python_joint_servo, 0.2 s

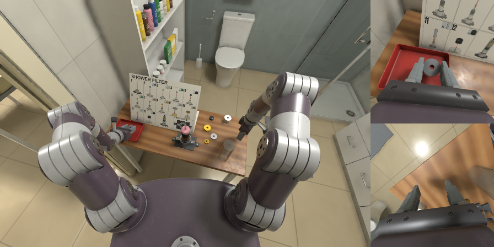R joints 19 32 34 88 0 26 -69, 432 -320 91, 0 0 -100, -77 64 0, 64. L joints 34 34 60 80 129 48 7, 492 326 60, 77 -17 -62, -22 -98 0, 42. Torso joints 732. Base. Head 0 56. Camera 14 0 816, 56 0 -83, 0 -100 0
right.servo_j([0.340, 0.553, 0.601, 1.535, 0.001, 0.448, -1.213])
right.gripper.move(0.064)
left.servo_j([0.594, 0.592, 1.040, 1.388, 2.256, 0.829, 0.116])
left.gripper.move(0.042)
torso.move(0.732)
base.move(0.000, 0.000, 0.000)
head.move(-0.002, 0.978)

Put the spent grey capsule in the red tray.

right.servo_j([0.339, 0.553, 0.601, 1.535, 0.000, 0.448, -1.211])
left.servo_j([0.594, 0.654, 1.058, 1.340, 2.277, 0.850, 0.084])
left.gripper.move(0.031)
head.move(-0.001, 0.976)
